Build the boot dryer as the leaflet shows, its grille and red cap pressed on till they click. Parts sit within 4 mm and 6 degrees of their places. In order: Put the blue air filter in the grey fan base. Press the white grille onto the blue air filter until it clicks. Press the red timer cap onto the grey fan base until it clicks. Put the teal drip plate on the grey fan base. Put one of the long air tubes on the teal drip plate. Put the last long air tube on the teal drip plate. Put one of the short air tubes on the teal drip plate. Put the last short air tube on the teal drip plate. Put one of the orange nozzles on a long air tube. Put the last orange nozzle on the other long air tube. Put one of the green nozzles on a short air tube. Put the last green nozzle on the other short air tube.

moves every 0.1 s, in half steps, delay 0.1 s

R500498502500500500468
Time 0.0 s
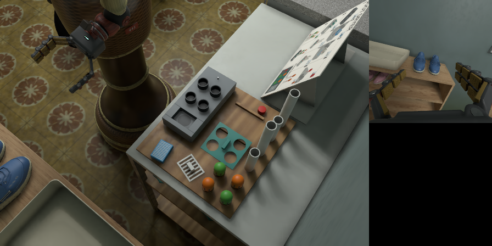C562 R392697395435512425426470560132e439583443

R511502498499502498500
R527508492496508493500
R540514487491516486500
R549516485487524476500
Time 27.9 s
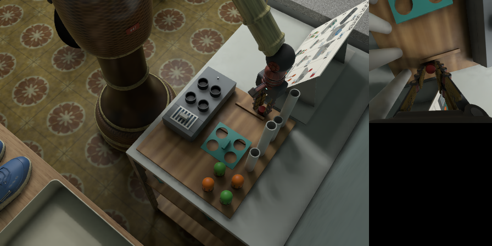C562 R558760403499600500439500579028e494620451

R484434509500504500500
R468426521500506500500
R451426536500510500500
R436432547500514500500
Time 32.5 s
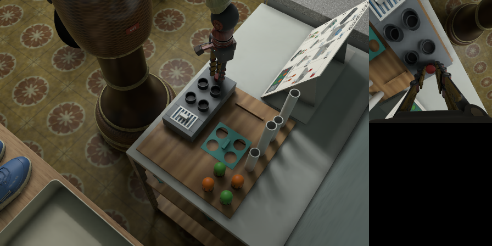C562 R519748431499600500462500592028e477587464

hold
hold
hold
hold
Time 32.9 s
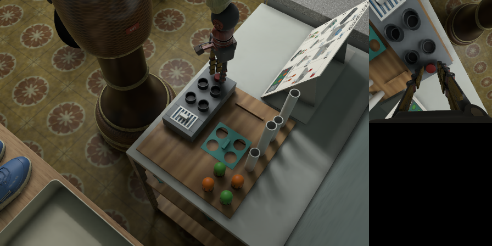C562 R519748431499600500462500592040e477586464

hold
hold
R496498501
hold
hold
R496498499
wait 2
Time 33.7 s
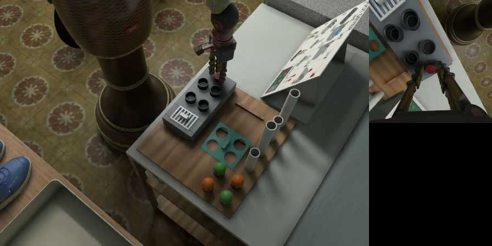C562 R519748431499600500462500592040e477587464

R498476500
R499456498
R498438481500498498500
R496438462500494498492
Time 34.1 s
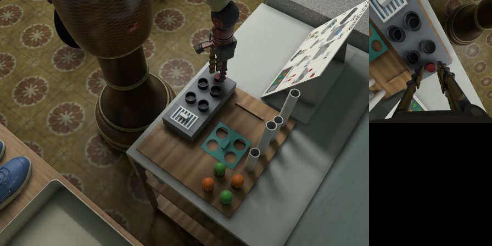C562 R519743430499600500462500592040e474582465

R499444432503486497500
R500458410505478497500
R502474396505476497500
R503484392503474497500
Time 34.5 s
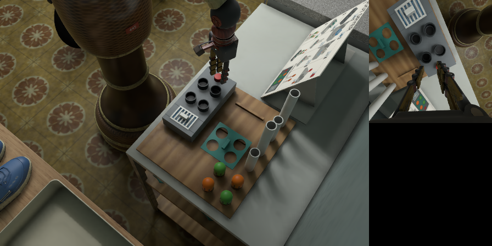C562 R519733415501600502452499587032e470581457

R503490392501474494500
R500494393501474494500
R500502393501476494500
R500510393503476495500
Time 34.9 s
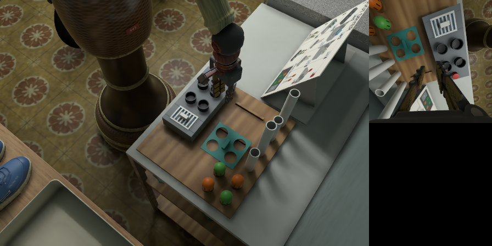C562 R521732390504600506435498576032e468589445

R502522396503474497500
R503532400501476496500
R504542421501482496500
R503548443499488496500
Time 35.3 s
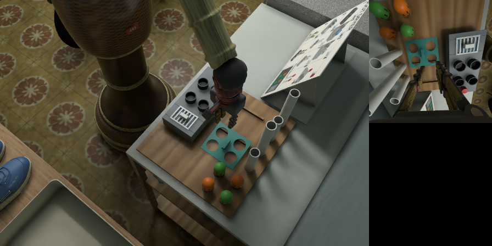C562 R521738372505599509424498565032e468604433

R502544472499494498500
R500532490
R500514500
R499506504
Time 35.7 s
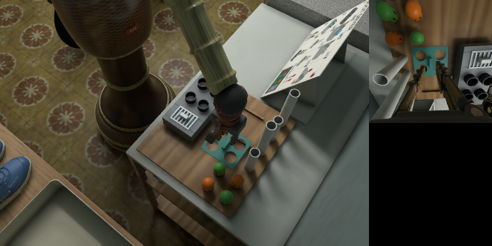C562 R522746366506599510421498562032e469613429

hold
R498498501
hold
hold
hold
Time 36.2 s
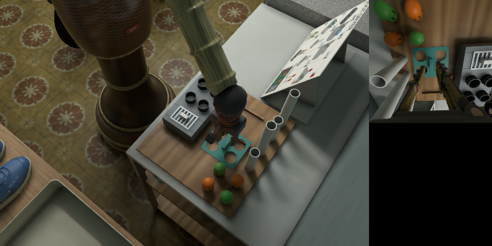C562 R522747366506599509422499562032e469613429

hold
hold
hold
R499496504
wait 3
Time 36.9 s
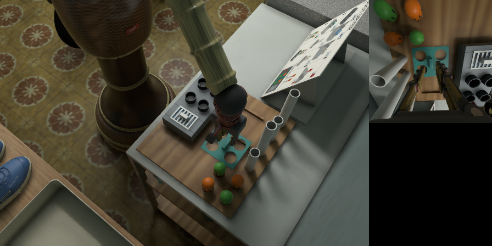C562 R522747366506599509422499562032e470613430

R497508503500498498500
R499524506
R498542508
R501548506498500500500
R501542506
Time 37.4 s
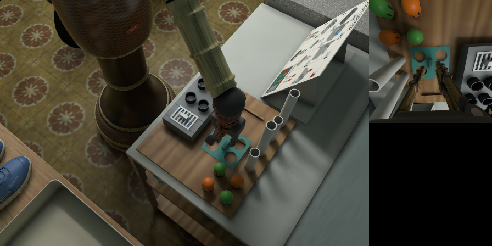C562 R522753367506599510421499561032e470618429

R501524504498500500468
R499508504
R497502503
hold
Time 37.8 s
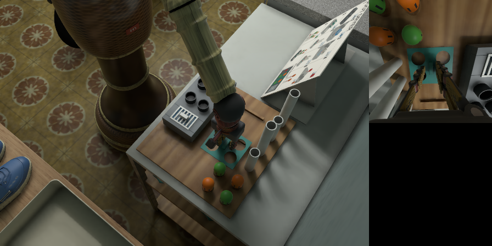C562 R523759368506599509421499561031e471620429

hold
hold
hold
hold
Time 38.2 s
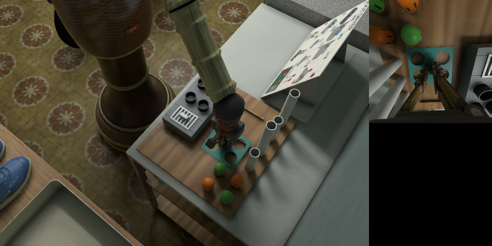C562 R523759368506599509421500561012e471621429

hold
R498476501
R497454505500504500500
R498428516500516500500
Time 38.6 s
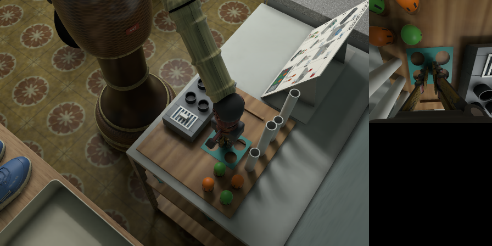C562 R523757368506599509421500561011e471617429

R498420536501532502500
R494422552499552504500
R487432563501566506500
R478444569501572506500
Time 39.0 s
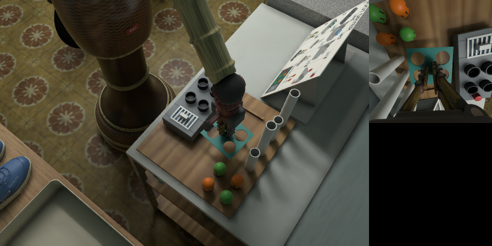C562 R522742375507600506441500581011e469600437

R472450569501574506500
R464460574501576506500
R460468575503576507500
R458478576503576505500
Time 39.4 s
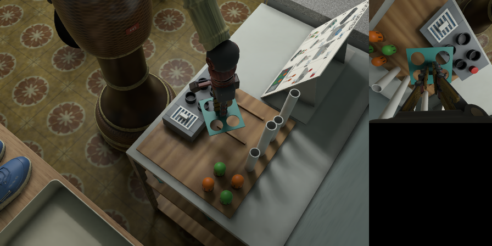C562 R516733389505600502490499599011e465585447

R456486576501574506500
R456500574501572506500
R459510571501566506500
R468528560501554504500
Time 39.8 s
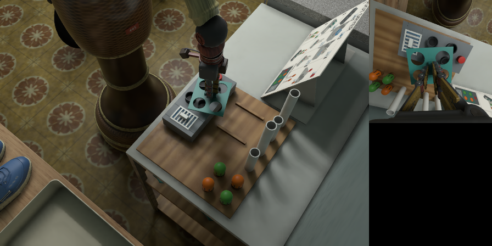C562 R508731405502600500541499591011e463578455

R475540546501538502500
R483542527502520500500
R492532508
R498516501
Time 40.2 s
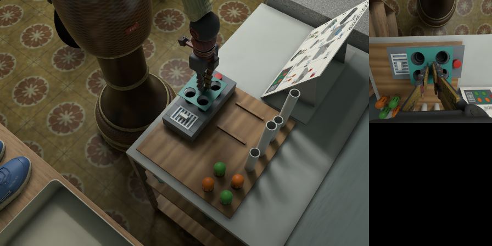C562 R504740413500600500561500580011e465581455

R498506501500500500500
hold
hold
hold
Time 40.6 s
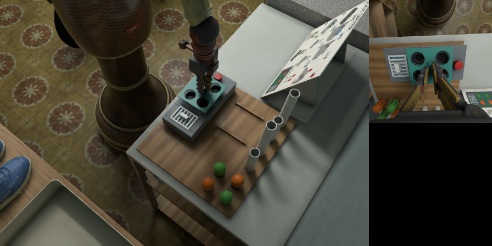C562 R504741413500600500561500580011e465582455

hold
hold
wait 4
R499496498500502500500
R501494494
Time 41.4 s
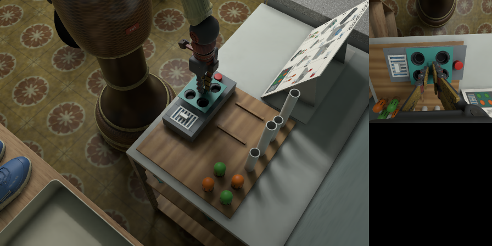C562 R504741413500600500561500579011e466582454

R501496496
R500498500502500500500
R498498501
R498496500500500500500
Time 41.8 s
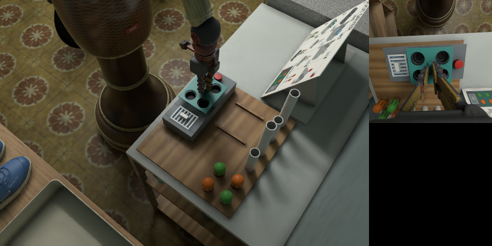C562 R505741412499600501561500579011e466582454

hold
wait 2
R496498501
hold
R498500501
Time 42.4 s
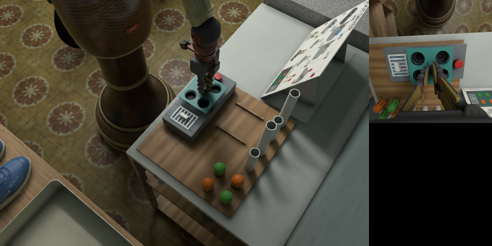C562 R505741412499600501561500579011e466582454

R498500501
R498502501
R496502499
R496502499
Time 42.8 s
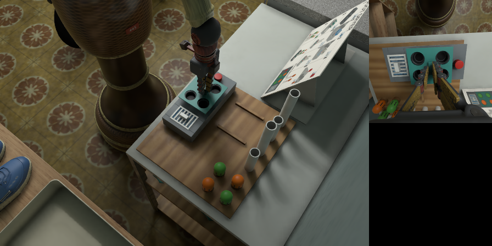C562 R505742412499600501561500579011e466583454

R498504500
R498512501
R498520501
R498522500
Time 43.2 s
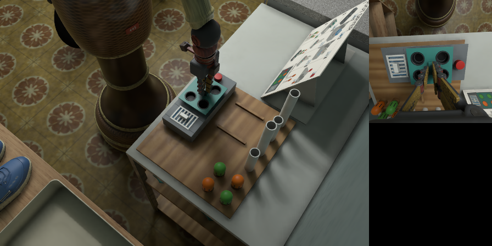C562 R505746412499600501561500579011e467585453

R498518500
R496510501
hold
hold
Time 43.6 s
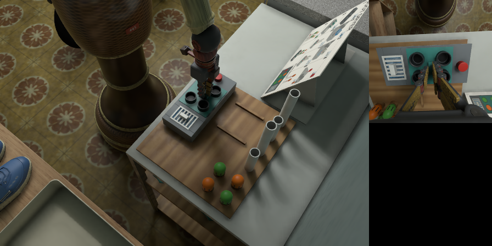C562 R505748412499600501561500579011e468587452

R496500501500500500510
R496498501500500500508
hold
hold
hold
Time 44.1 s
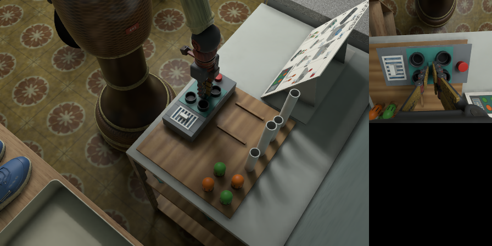C562 R505748412499600501561500579012e468587452

hold
hold
hold
R500474502
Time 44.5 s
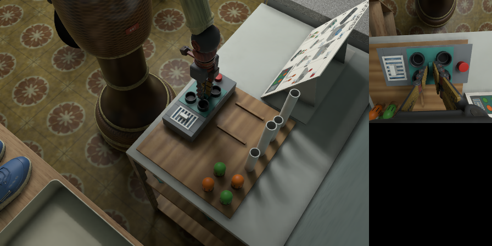C562 R504748412499600501561500579018e468587452

R500450498498500500530
R514424483493500494500
R527414465491500488500
R543412446486500480500
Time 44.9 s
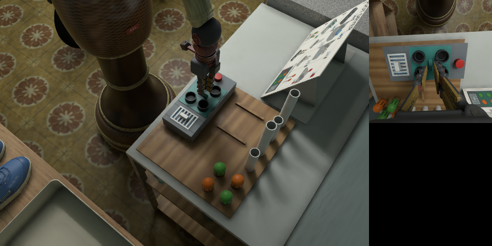C562 R507738410501600498561501579019e464579456

R552420434483500476500
R558426429481500475500
R558430425479500475500
R560434426478500472500
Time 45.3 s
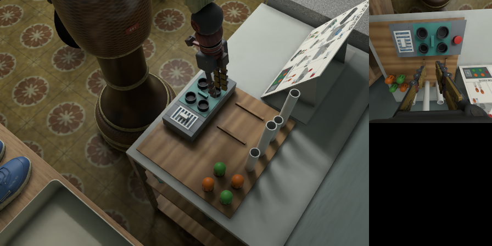C562 R518722397518597486561500579039e460573458

R561436424478500472500
R563444424480498473500
R566454421480498473500
R567476423483500477500
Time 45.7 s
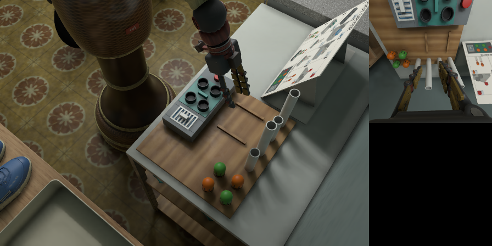C562 R532710381536589473561500579049e458574458

R561498430486500482500
R546516453490500489500
R527520473
R510510492
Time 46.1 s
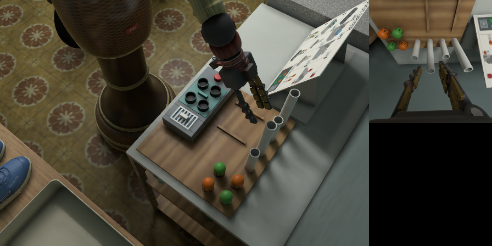C562 R544712368544583465561501579049e461584454

R500502500
hold
R496498501500500498500
hold
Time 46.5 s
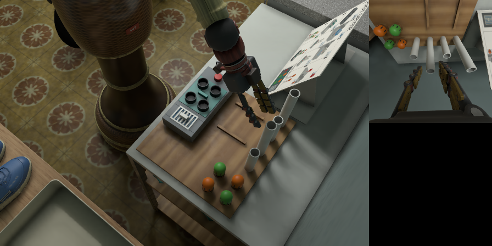C562 R544712368545582465561500579049e461585454

hold
hold
hold
hold
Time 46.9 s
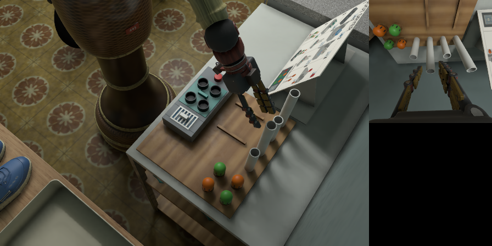C562 R545713368545582465561500579049e461585454

hold
hold
R494498499
hold
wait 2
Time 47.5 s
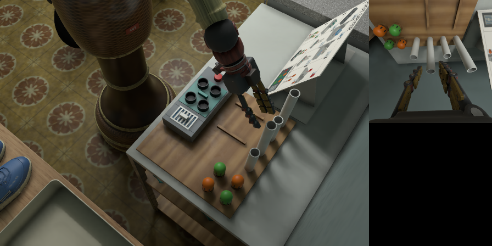C562 R544713368545582465561500579049e461585454

R503510495
R511524486
R521544480
R526548477
